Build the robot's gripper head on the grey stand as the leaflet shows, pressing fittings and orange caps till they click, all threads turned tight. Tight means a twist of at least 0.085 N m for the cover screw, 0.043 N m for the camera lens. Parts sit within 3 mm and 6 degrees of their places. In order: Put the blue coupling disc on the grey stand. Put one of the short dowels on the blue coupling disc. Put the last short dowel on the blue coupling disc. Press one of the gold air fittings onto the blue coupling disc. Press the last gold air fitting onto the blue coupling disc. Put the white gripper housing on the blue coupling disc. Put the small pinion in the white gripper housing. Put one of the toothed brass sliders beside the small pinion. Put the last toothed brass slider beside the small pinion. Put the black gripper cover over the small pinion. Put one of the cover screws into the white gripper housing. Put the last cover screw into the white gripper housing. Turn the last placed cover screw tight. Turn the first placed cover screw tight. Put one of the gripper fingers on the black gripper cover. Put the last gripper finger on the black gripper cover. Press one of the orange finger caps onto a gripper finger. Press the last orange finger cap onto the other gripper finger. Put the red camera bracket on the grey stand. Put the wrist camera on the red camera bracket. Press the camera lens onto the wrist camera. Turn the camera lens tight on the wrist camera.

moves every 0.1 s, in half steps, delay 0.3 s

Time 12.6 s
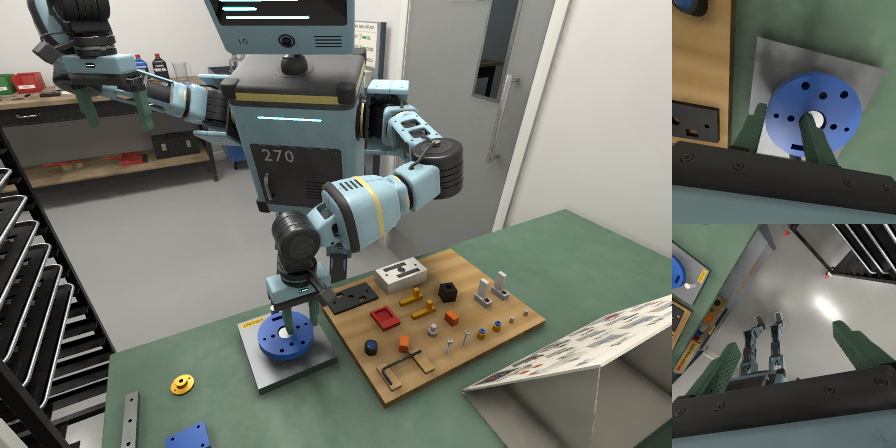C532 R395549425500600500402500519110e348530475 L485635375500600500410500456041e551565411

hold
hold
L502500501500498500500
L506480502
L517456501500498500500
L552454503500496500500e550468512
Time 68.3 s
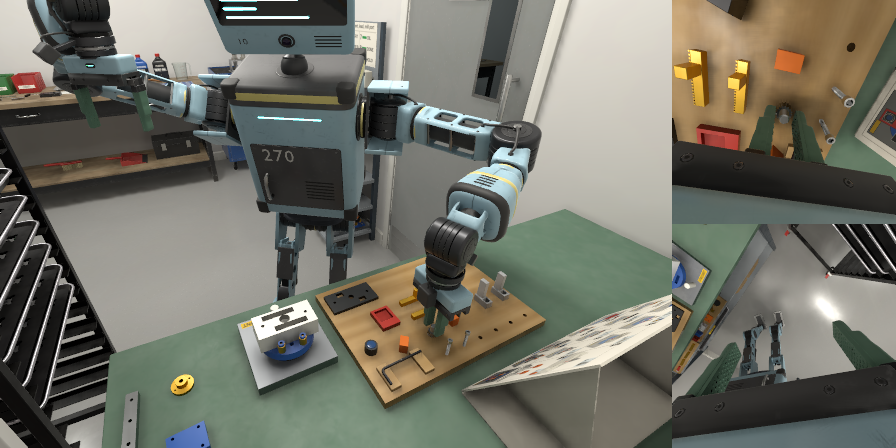C532 R395549425500600500402500519110e348530475 L553640378501600500545500411021e597565437

hold
hold
hold
L500498500
L500494500
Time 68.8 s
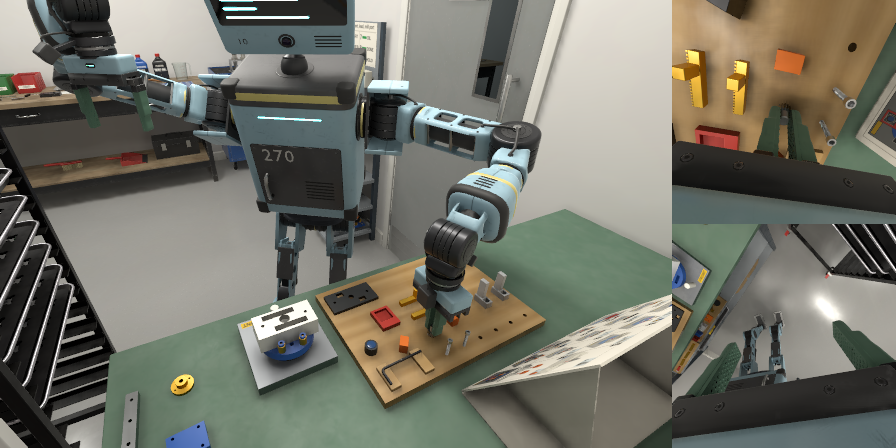C532 R395549425500600500402500519110e348530475 L553641378501600500545500411011e597565437

L500490500
L500486500
L500486500
L500490500
L500494500
L500496500
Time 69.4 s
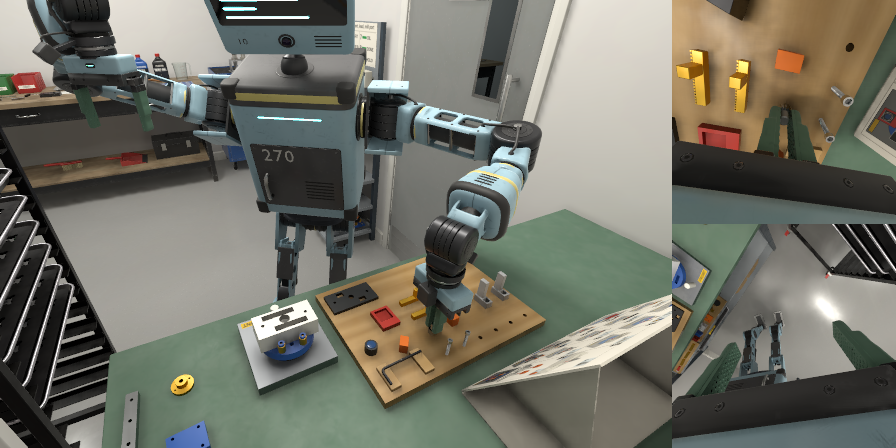C532 R395549425500600500402500519110e348530475 L553639379501600500545500411010e598564437

hold
hold
L486480499
L464462497e486480486
L435456494e470476471
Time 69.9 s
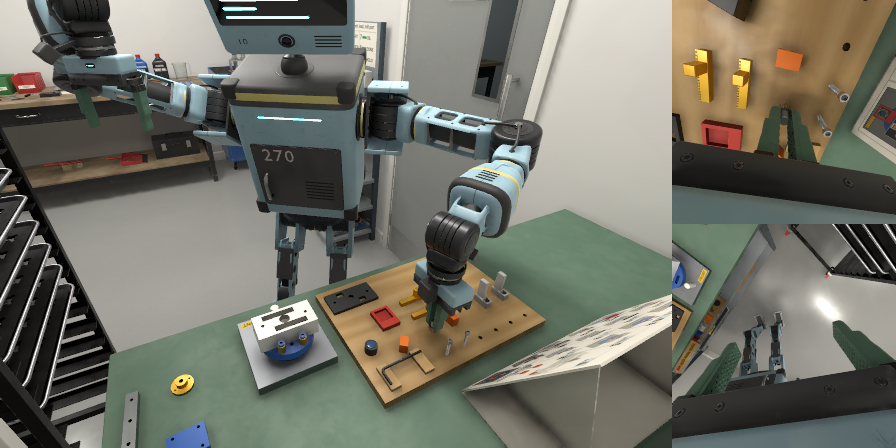C532 R394549425500600500402500519110e348530475 L553637379501600500545500411010e598564437

L413460494e454480458
L399466491
L395470490
L394474492
L395476493
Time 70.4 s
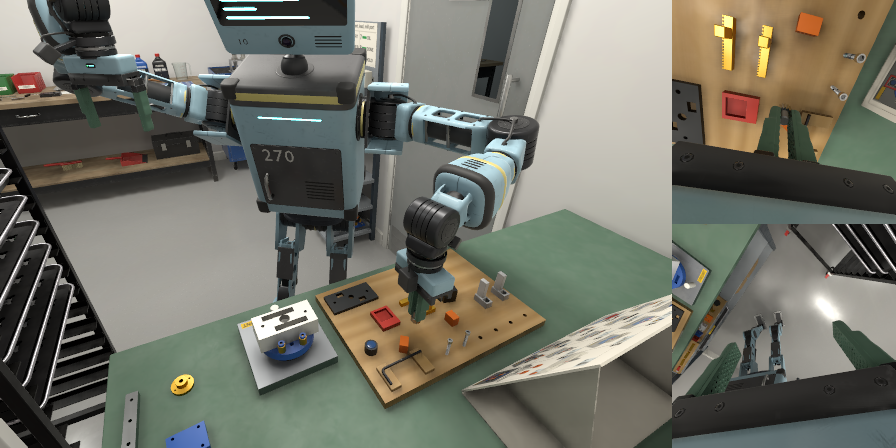C532 R395549425500600500402500519110e348530475 L540629377501600500545500411010e592559431

L395476493
L397476491500502500500e416484464
L397478491e413484468
L397480491e410490474
L399486491e409496478
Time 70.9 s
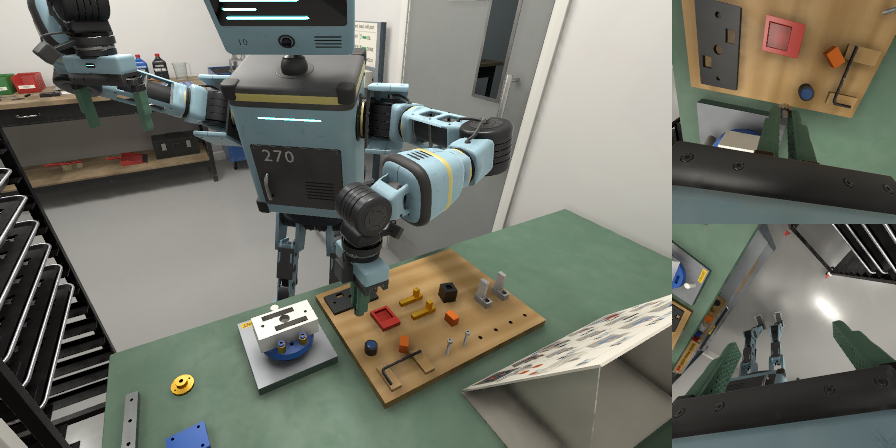C532 R395549425500600500402500519110e348530475 L511621374501600500545500411010e572557418

L408494493e414500485
L433510494
L457518496
L483518499
L496504499
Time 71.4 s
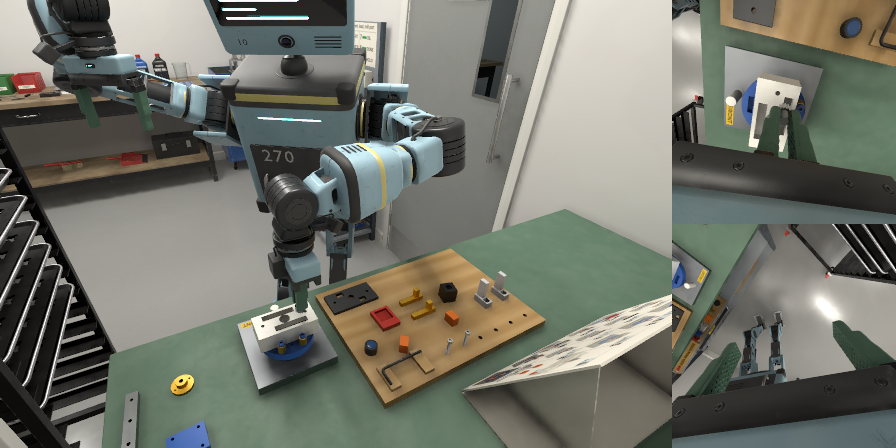C532 R394549425500600500402500519110e348530475 L483617372502600501544500410010e547555411

hold
hold
L500504500
L501508498
L501510498
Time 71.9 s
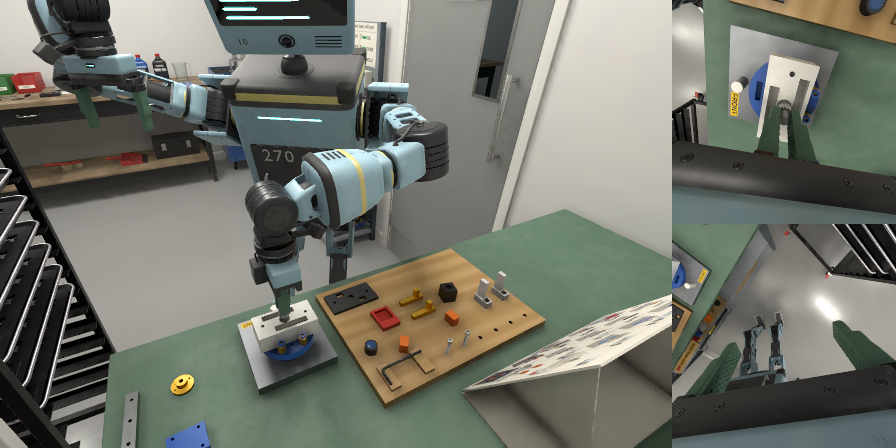C532 R395549425500600500402500519110e348530475 L478619371501600500544499410010e542556411

L500508500
L499508502
L500508500
L500508500
L500508500
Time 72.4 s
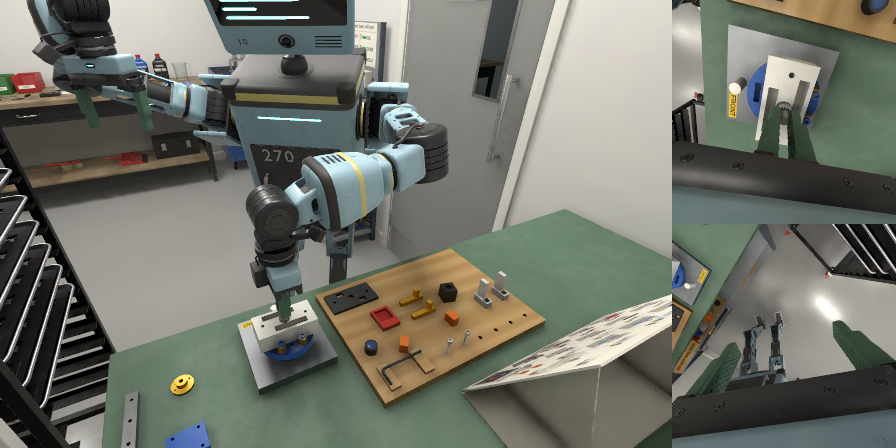C532 R395549425500600500402500519110e348530475 L478621371501600500544499410010e542557411

L500510500
L500510500
L500508500
L500506500
L500504500
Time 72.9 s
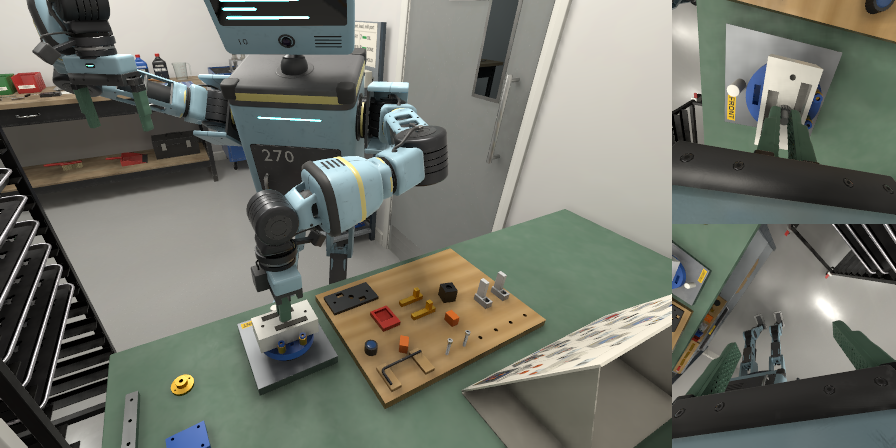C532 R395549425500600500402500519110e348530475 L478624371501600500544499410010e542558411

hold
hold
L500502500500500500510
L500502500500500500507
hold
hold
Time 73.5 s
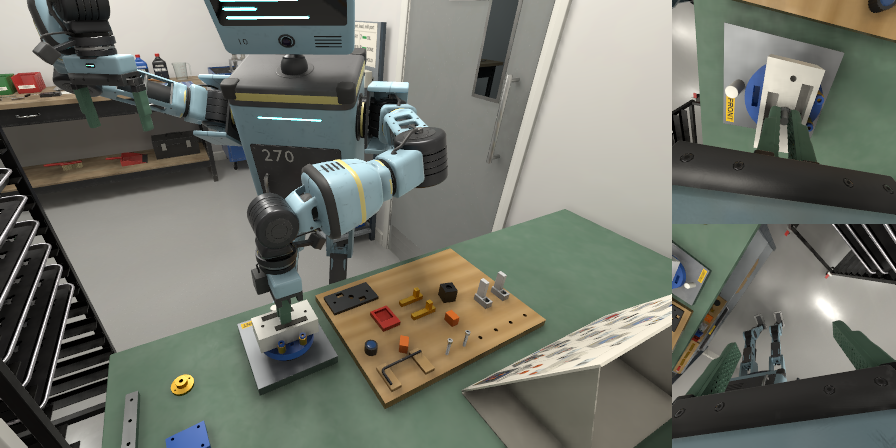C532 R395549425500600500402500519110e348530475 L478625371501600500544499410010e542559411

L500486500
L502464501
L521456509
L555464524
L582482535502500501503
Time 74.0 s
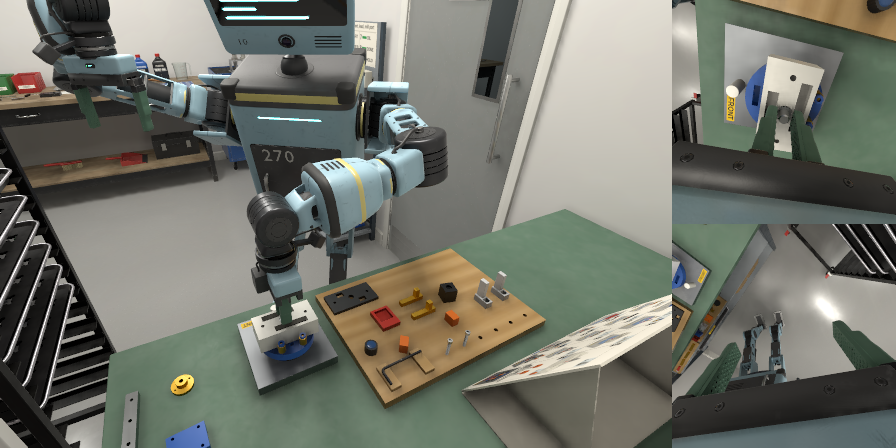C532 R394549425500600500402500519110e348530475 L478623371501600500544499410017e542559411

L591496540
L594508542
L593514541501498498500e593498534
L593518541
L593516541
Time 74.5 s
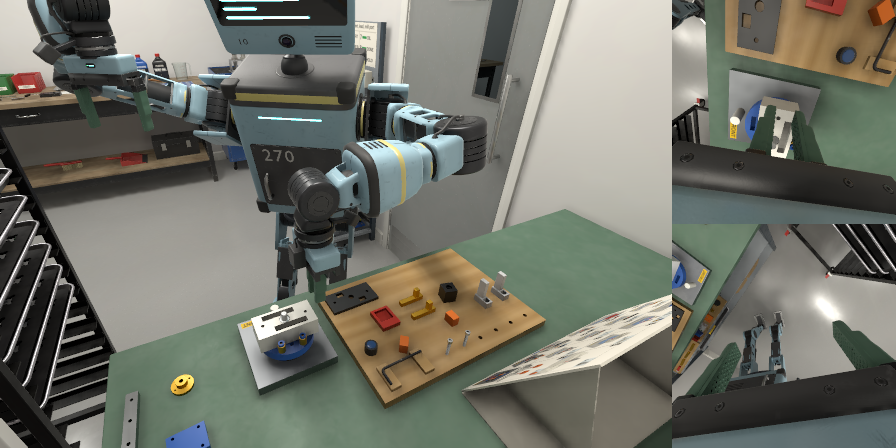C532 R395549425500600500402500519110e348530475 L496617379501600500544500410020e560554414

L594516542
L593516541
L593518541
L593520541
L588526540
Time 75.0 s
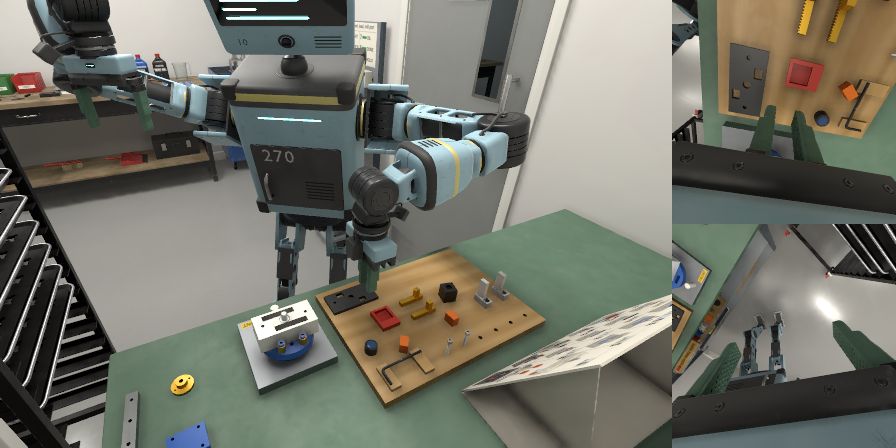C532 R395549425500600500402500519110e348530475 L519621390501600500545499411020e585556426

L581530537e554512567
L564532529
L540532517
L521530509
hold
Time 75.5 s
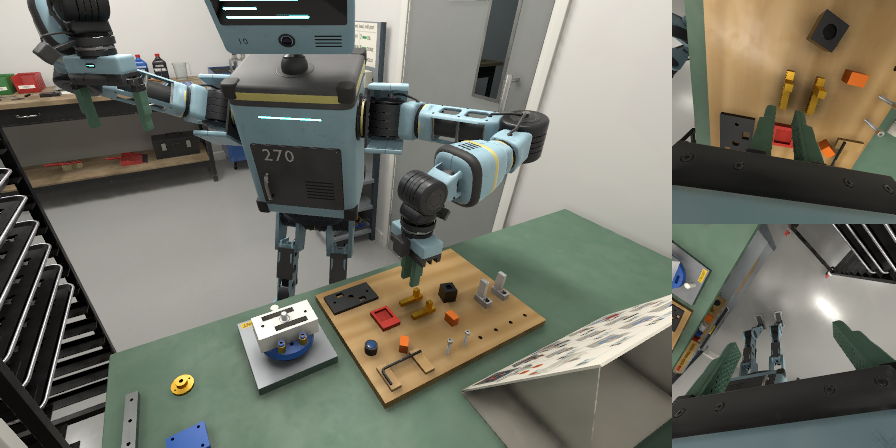C532 R395548425500600499402500519110e348530475 L545628402501600500545500411020e604560445

hold
hold
L500508500500498500500
L500518497500496500500
L498530499
L498536499
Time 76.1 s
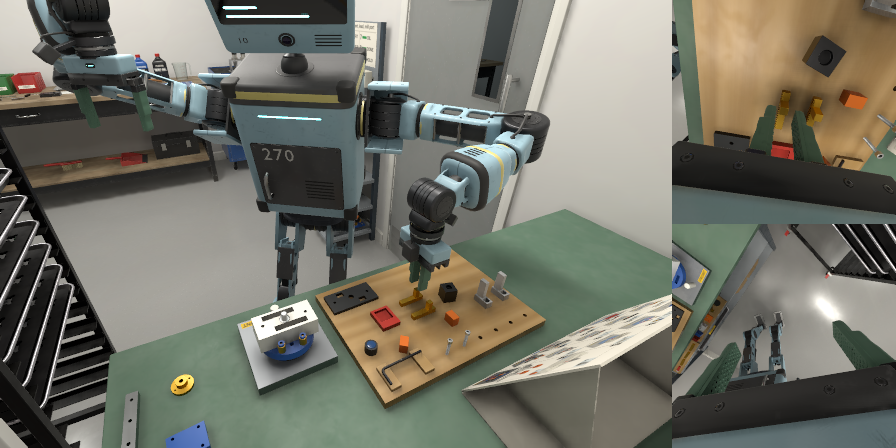C532 R394549425500600500402500519110e348530475 L548633404501600501545500411020e607562450

L500526500
L500512500
hold
hold
L500500500500500500479
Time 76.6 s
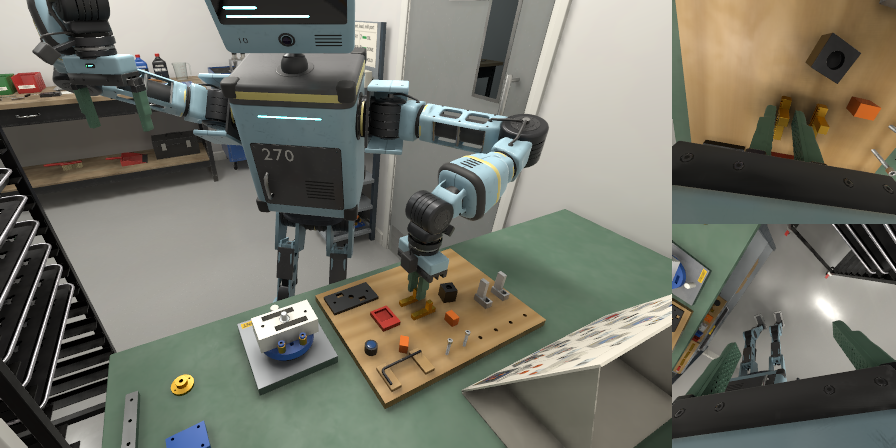C532 R394549425500600500402500519110e348530475 L548640404501600501546500411020e606564448

hold
hold
hold
L500498500
L500494500
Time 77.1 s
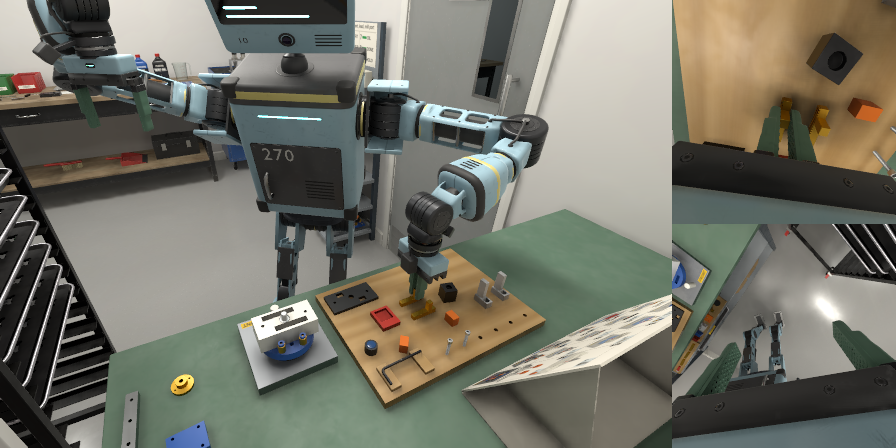C532 R394549425500600500402500519110e348530475 L548640404501600501546500411010e606564448

L500490500
L500486500
L500486500
L500488500
L500492500
hold
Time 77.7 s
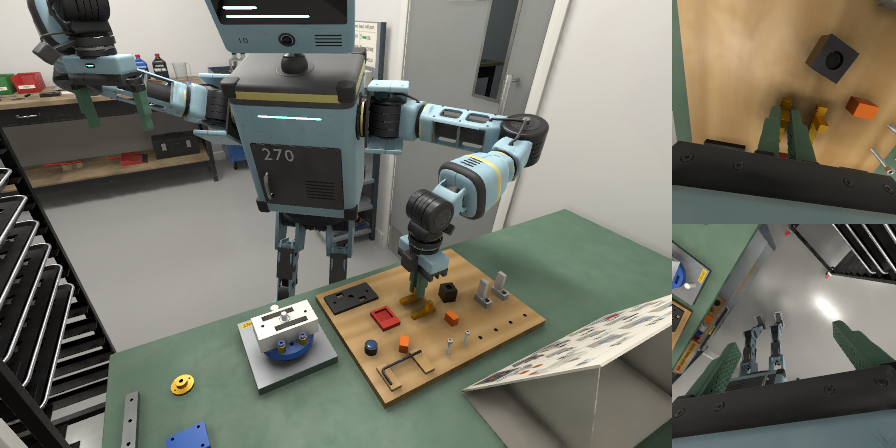C532 R395549425500600500402500519110e348530475 L548638404501600501546500411010e607564449

hold
hold
L487480494
L468462485
L444456470e465478451
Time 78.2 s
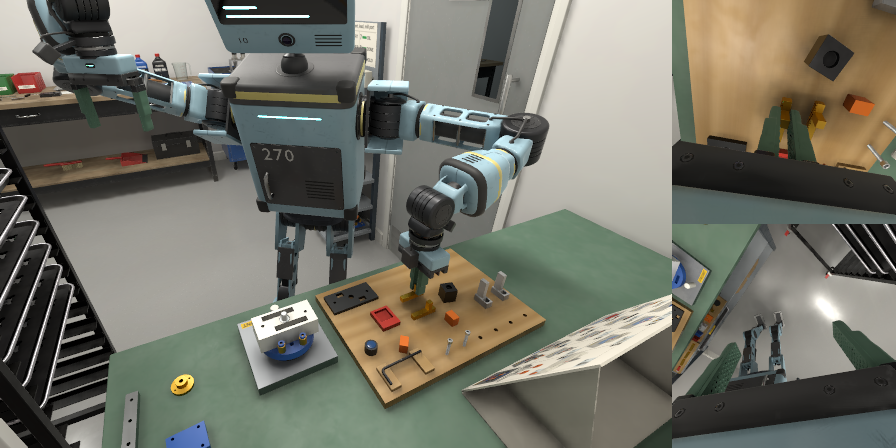C532 R395549425500600500402500519110e348530475 L548637404501600501546500411010e607563449

L423458461e447474435
L413462455e432478428
L408466452499502502500e427480431
L408472454e425484437
L408472454e420486443
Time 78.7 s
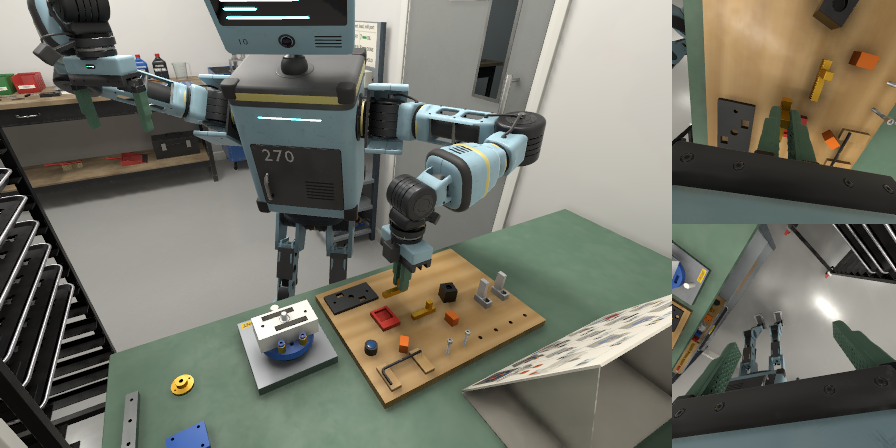C532 R394549425500600500402500519110e348530475 L535627396501600501546500411010e600559439

L410472453e416486448
L408476454e414490454
L408478454e412492460
L410474453e407488466
L413486455
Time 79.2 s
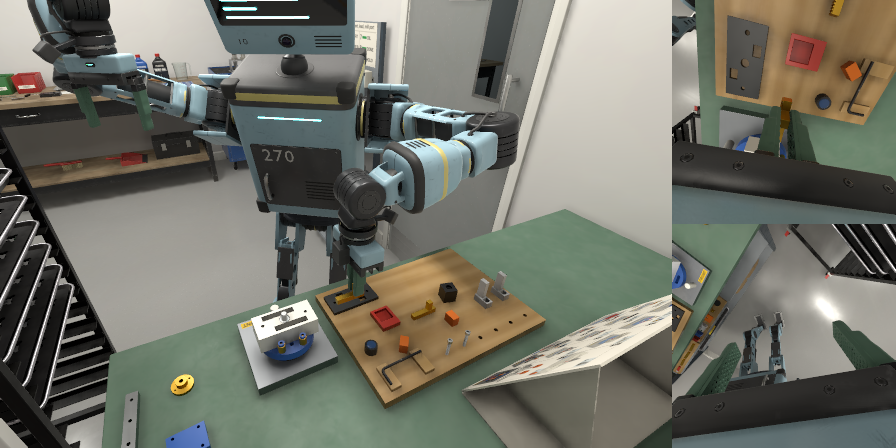C532 R395549425500600500402500519110e348530475 L510619383501600501545500411010e578555422

L420498459
L443514472497502500500
L471526485
L491520492
hold
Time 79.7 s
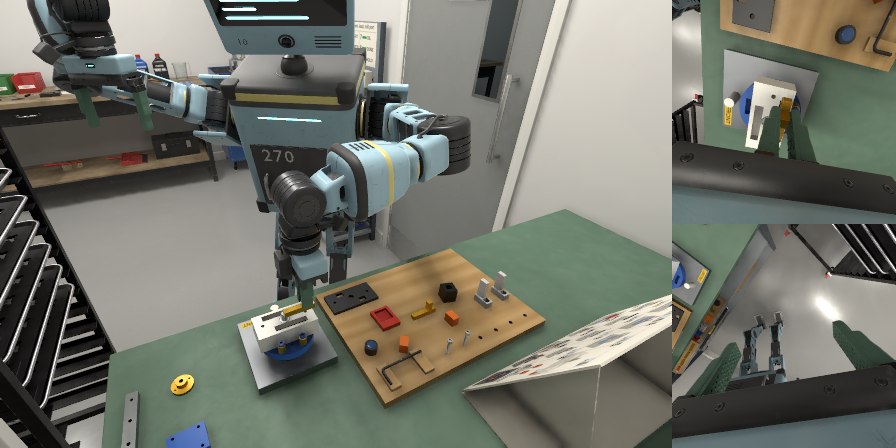C532 R394549425500600500402500519110e348530475 L486616371501600501545500411010e552554412

hold
hold
L502504501
L502508501
L500510500
L500508500
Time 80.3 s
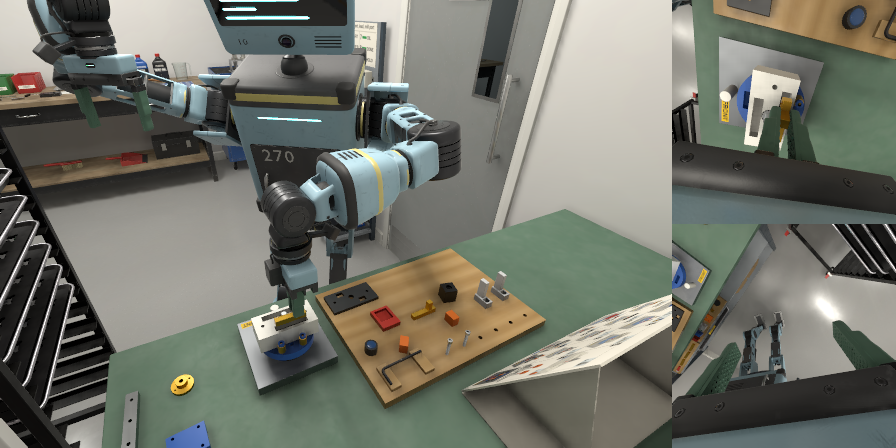C532 R394549425500600500402500519110e348530475 L484619370501600500545499410010e548556411

L500508500
L500508500
L500508500
L500510500
L500510500
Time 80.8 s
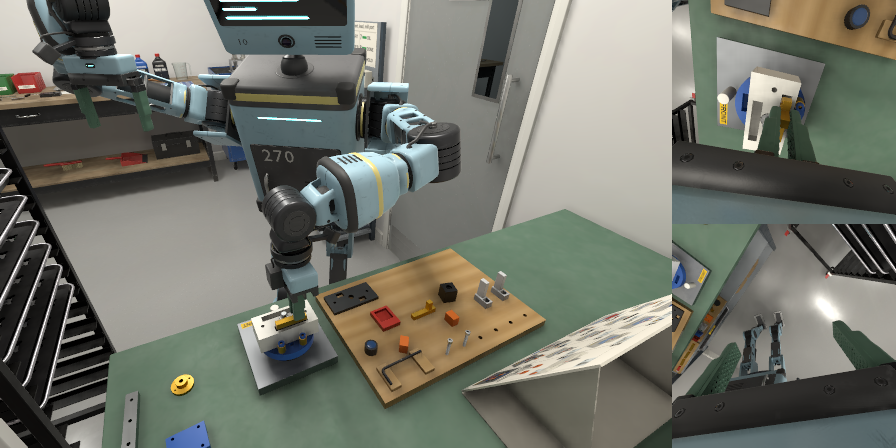C532 R394549425500600500402500519110e348530475 L484621370501600500545499411010e548557411

L500510500
L500508500
L500506500
hold
hold
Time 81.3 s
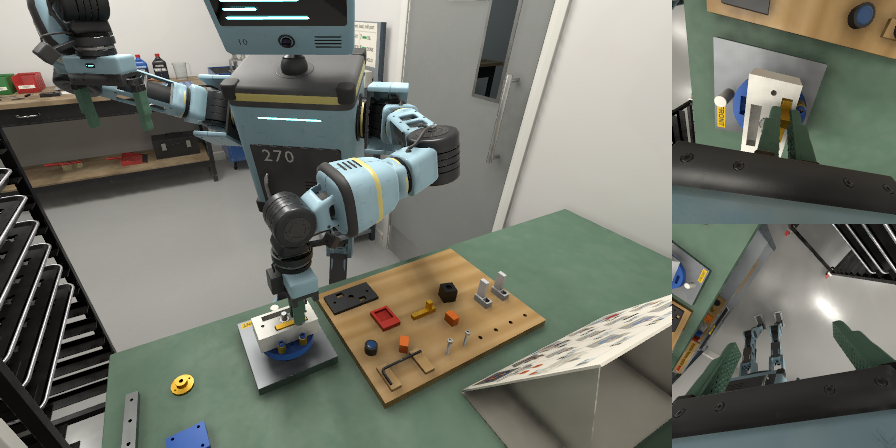C532 R394549425500600500402500519110e348530475 L484624370501600500545499411010e548558411

L500502500500500500510
L500502500500500500507
hold
hold
L500486500
L500462500
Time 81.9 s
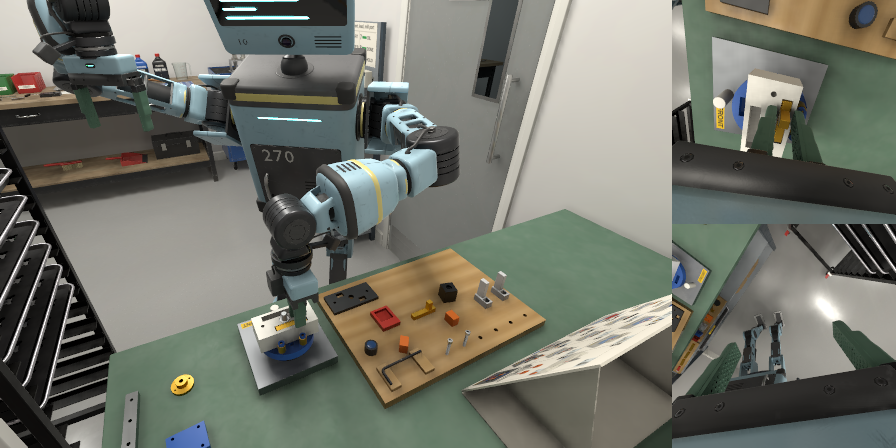C532 R394549425500600500402500519110e348530475 L484625370501600500545499411017e547559411

L510450503500492500500
L530456511502478501500
L549472516502470501503
L557490518500466500500
L562502519500466500500
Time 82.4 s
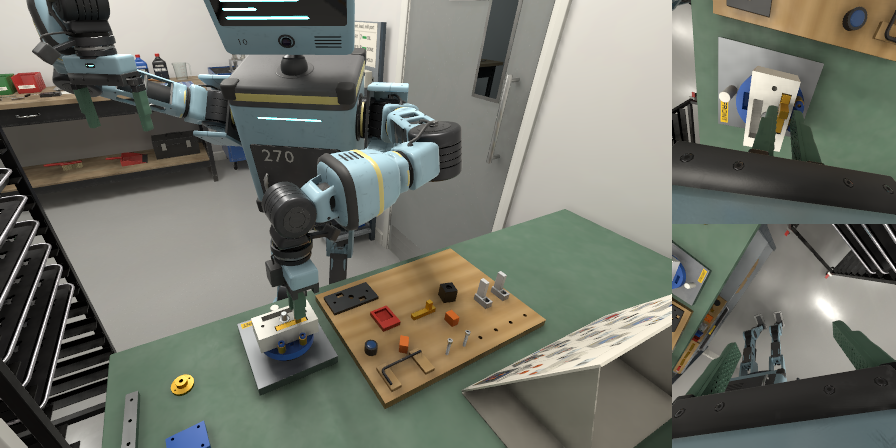C532 R394549425500600500402500519110e348530475 L485618370501600500547499412017e549556411

L562506519502466501500e559492519
L562510522503466500500
L562512522501466498500
L562514519500466500500
L562512519500466500500
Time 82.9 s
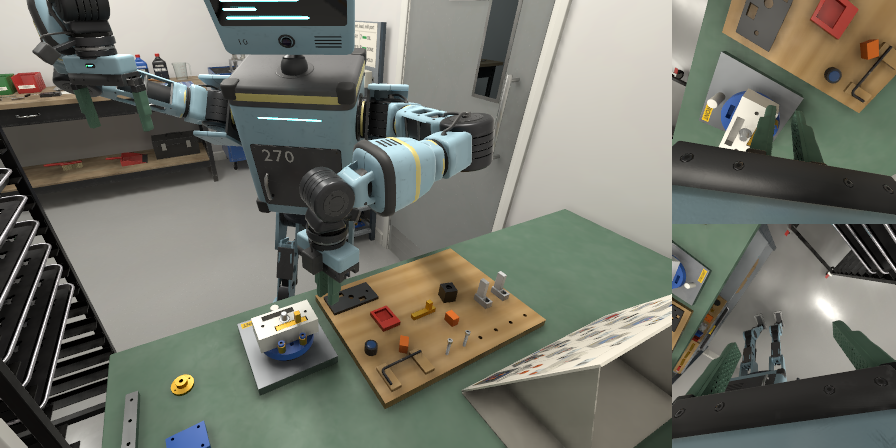C532 R395549425500600500402500519110e348530475 L500615375500600500572500430020e565553416

L561512520500466500500
L561512520500466500500
L562512519503466500500
L562512519503466500500
L561514520500466500500
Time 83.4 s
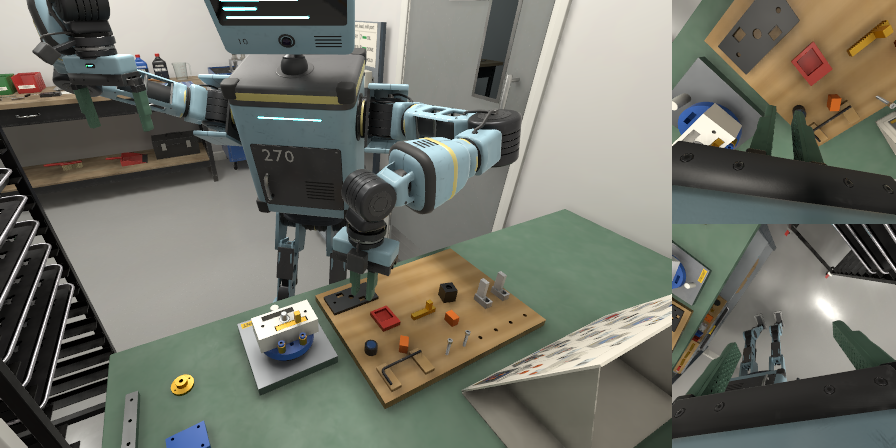C532 R395549425500600500402500519110e348530475 L517619381500600500591500457020e580554423

L562514522500466500500
L562516522500466500500
L562518519500466500500
L560520518501466498500e535504539
L556520517501466498500
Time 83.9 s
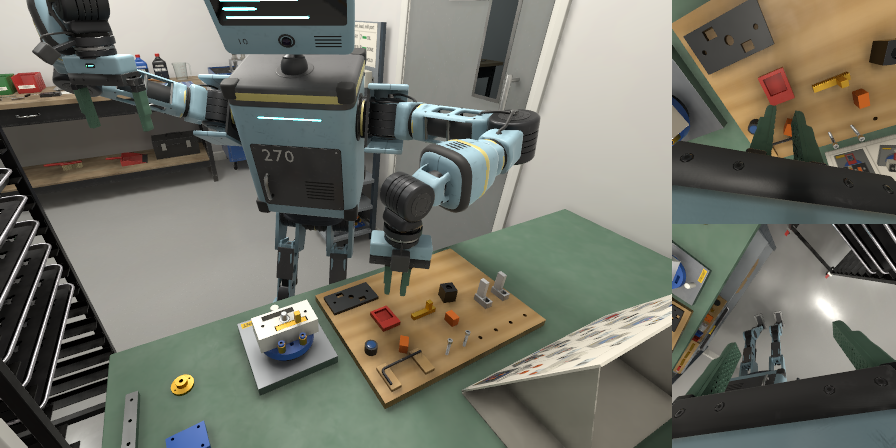C532 R394549425500600500402500519110e348530475 L532622386500600500599500486020e594557434

L547522515500466500500
L538526513500466500500
L528524510500466500500
L516522505500466500500
L506516502500474500500
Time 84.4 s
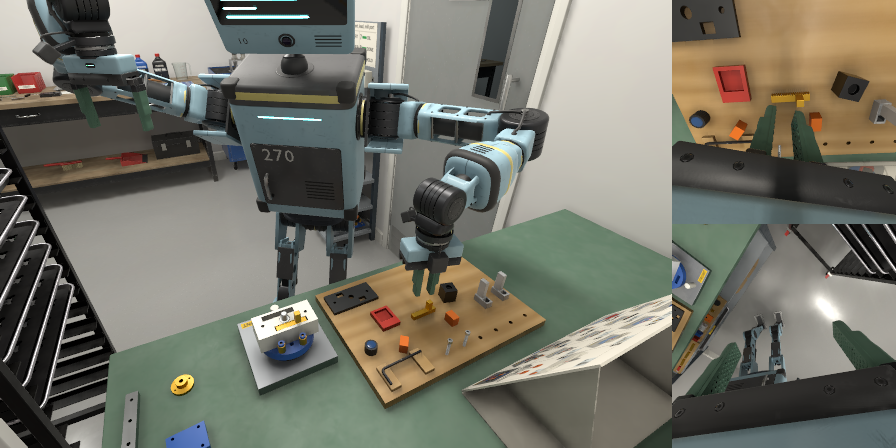C532 R394549425500600500402500519110e348530475 L549628392500600500598500522020e604559444

L503508500500486500500
hold
hold
hold
L500506503501502498500
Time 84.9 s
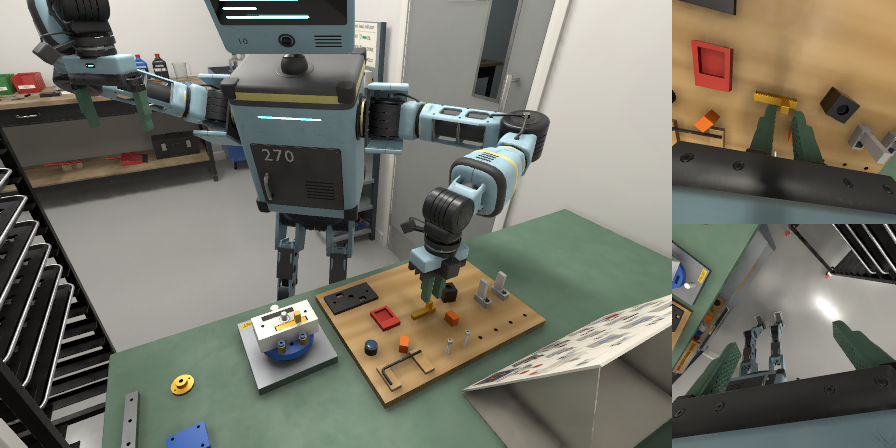C532 R394549425500600500402500519110e348530475 L554633393500600500589500546020e606561447

L499516504
L499530502501500498500
L500536500
L500526500
L500512500
hold
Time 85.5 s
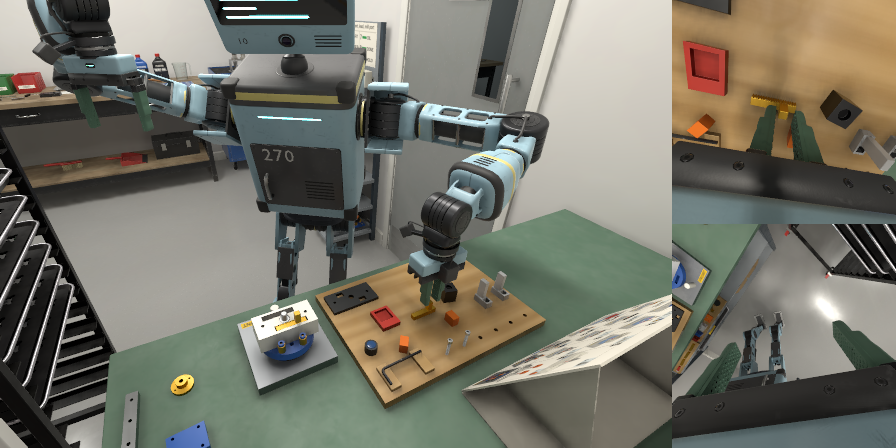C532 R394549425500600500402500519110e348530475 L554636394501600501589499546020e605562446

hold
L500500500500500500480
hold
hold
hold
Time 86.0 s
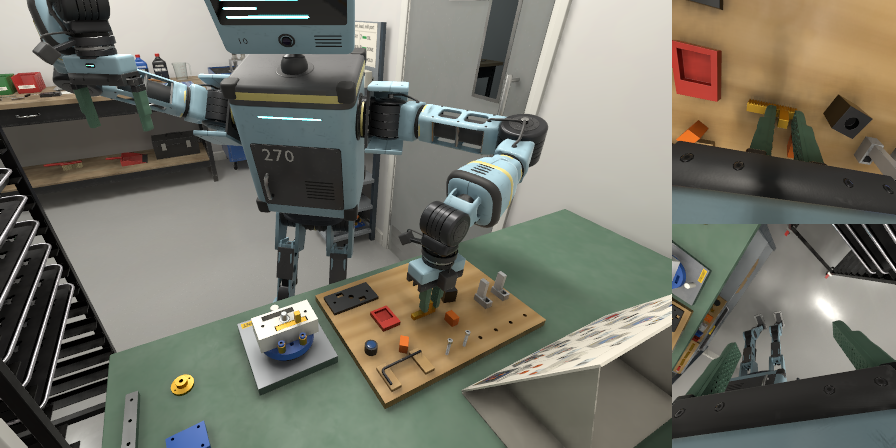C532 R394549425500600500402500519110e348530475 L554640394501600501589499546020e605563446

hold
L500496500
L500490500
L498486499
L500486500
L500488500
L500492500
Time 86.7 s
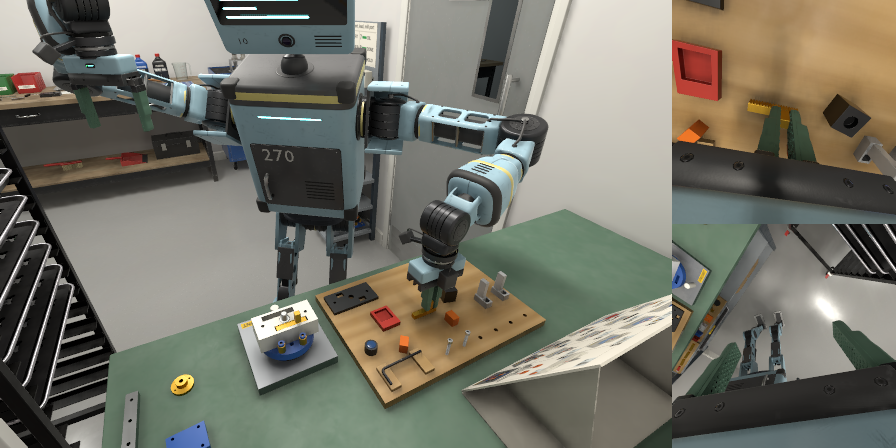C532 R395549425500600500402500519110e348530475 L554639394501600501589499546010e605563446

L500496500
L500498500
hold
hold
L498494499500514500500
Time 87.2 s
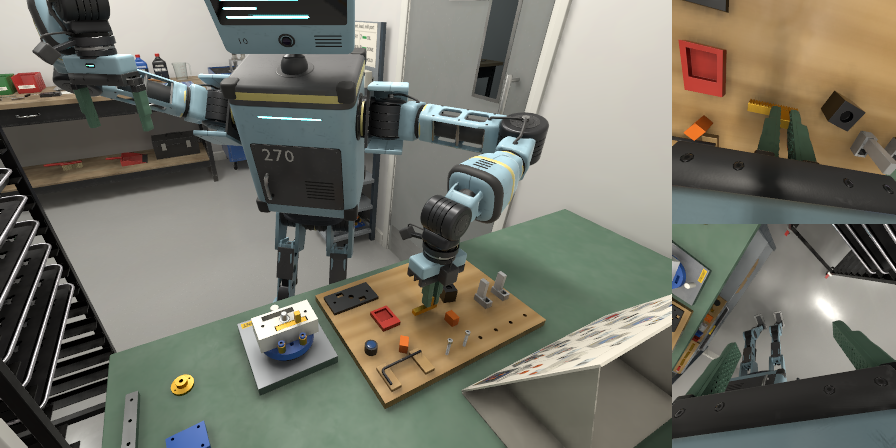C532 R395549425500600500402500519110e348530475 L554637394501600501589499546010e605562446

L496488499500530500500
L491484498500536500500e498490496
L488482498500536500500e495488493
L483480496500536500500e493490492
L475480493499536502500
L471484492500536500500
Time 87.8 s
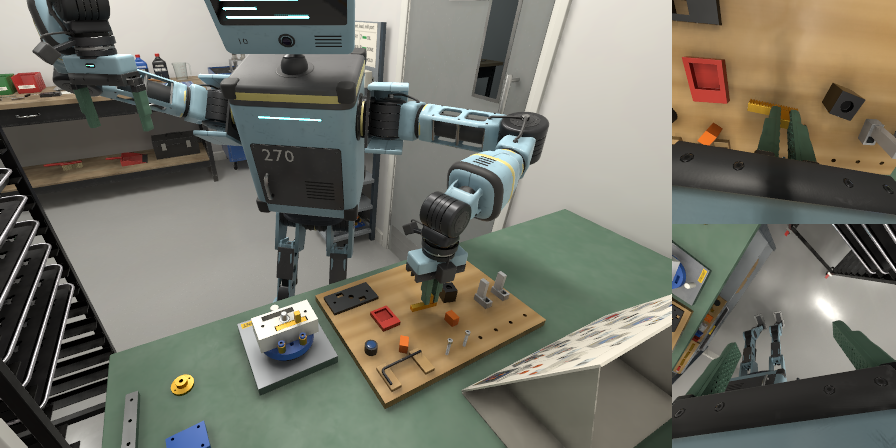C532 R395549425500600500402500519110e348530475 L553635394501600501596499529010e605561446

L468484492500534500500
L466482491500534500500
L463484491499536502500
L463486491499536502500
L465488492500536500500
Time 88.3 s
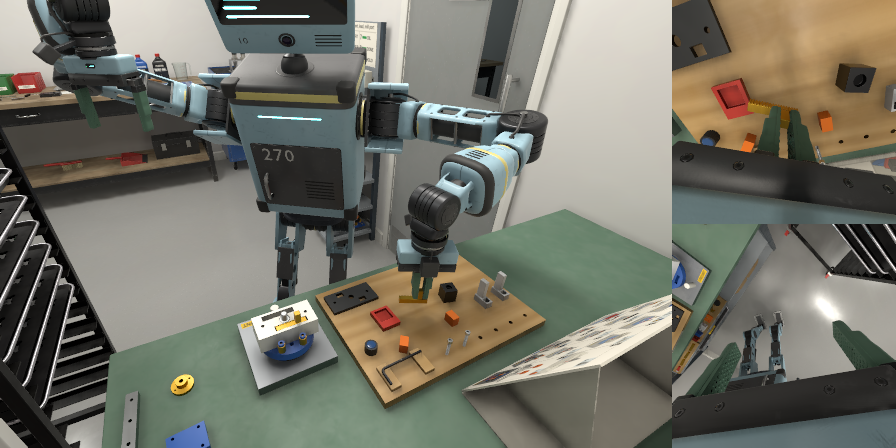C532 R394549425500600500402500519110e348530475 L546630392501600500600499495010e602559442

L463488491500536500500e476486476
L463488491500534500500
L465488492500534500500
L463486491499536502500
L463490491500536500500
